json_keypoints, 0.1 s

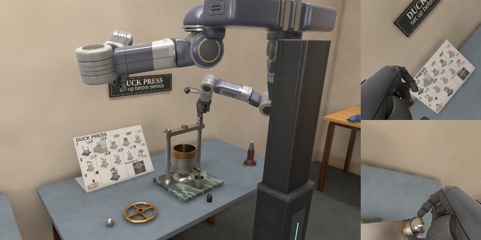R 514 -192 337, 0 0 -100, 84 -55 0, 21, tips 15 22 124, 16 71 125, 7 45 62, -10 43 56, -22 42 51. L 503 258 527, 0 0 -100, -95 30 0, 29, tips 16 -17 107, 16 -77 108, 6 -44 74, -9 -40 66, -21 -39 60. Base. Camera -518 770 740, 75 -60 -28, -62 -78 2
{"right": {"points": [513.3, -192.5, 457.1, 496.7, -181.2, 337.1, 531.0, -203.7, 337.2], "thumb": [15.0, 21.9, 124.2], "index": [16.4, 71.0, 125.4], "middle": [6.5, 44.7, 62.5], "ring": [-10.5, 42.7, 56.1], "little": [-22.0, 42.3, 50.9]}, "left": {"points": [502.9, 258.6, 646.9, 479.8, 265.7, 526.8, 526.2, 250.9, 526.9], "thumb": [16.0, -16.5, 106.9], "index": [16.1, -76.9, 107.9], "middle": [6.1, -43.6, 74.0], "ring": [-9.5, -40.3, 66.2], "little": [-21.5, -39.0, 59.7]}, "base": [0.0, 0.0, 0.000]}

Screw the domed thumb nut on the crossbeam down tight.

{"right": {"points": [512.2, -192.7, 456.7, 491.7, -189.4, 336.7, 533.4, -195.5, 336.8], "thumb": [15.1, 20.7, 124.3], "index": [16.2, 71.6, 125.4], "middle": [6.5, 43.7, 66.5], "ring": [-10.5, 41.7, 58.1], "little": [-21.0, 40.3, 52.9]}, "left": {"points": [502.9, 257.9, 647.0, 479.7, 265.1, 527.0, 526.1, 250.3, 527.0], "thumb": [15.5, -17.1, 107.2], "index": [16.2, -76.9, 107.9], "middle": [6.2, -43.6, 73.3], "ring": [-9.5, -40.3, 66.3], "little": [-21.4, -39.1, 59.7]}, "base": [-0.1, 0.0, 0.000]}
